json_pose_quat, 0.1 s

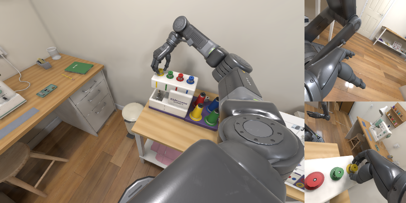R 482 -437 1023, 0 0 -100, 21 98 0, 32, tips 15 23 124, 24 70 125, 6 71 125, -10 40 66, -21 39 60. L -82 334 540, -77 44 -47, 51 86 -3, 96, tips 15 12 123, 21 -106 124, 4 -106 125, -13 -107 122, -28 -104 102. Base. Head -37 49. Camera 60 -49 1419, 51 -40 -76, -61 -80 1
{"right": {"position": [0.482, -0.437, 1.023], "rotation": [0.000, -0.106, -0.994, -0.001], "gripper": 0.032, "thumb": [0.015, 0.023, 0.124], "index": [0.024, 0.070, 0.125], "middle": [0.006, 0.071, 0.125], "ring": [-0.010, 0.040, 0.066], "little": [-0.021, 0.039, 0.060]}, "left": {"position": [-0.082, 0.334, 0.540], "rotation": [0.501, -0.231, -0.824, -0.125], "gripper": 0.096, "thumb": [0.015, 0.012, 0.123], "index": [0.021, -0.106, 0.124], "middle": [0.004, -0.106, 0.125], "ring": [-0.013, -0.107, 0.122], "little": [-0.028, -0.104, 0.102]}, "base": [0.000, 0.000, 0.000], "head": [-0.650, 0.851]}

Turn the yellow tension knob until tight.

{"right": {"position": [0.482, -0.436, 1.023], "rotation": [0.000, -0.114, -0.993, -0.001], "gripper": 0.026, "thumb": [0.015, 0.027, 0.124], "index": [0.024, 0.065, 0.125], "middle": [0.006, 0.066, 0.125], "little": [-0.021, 0.039, 0.059]}}
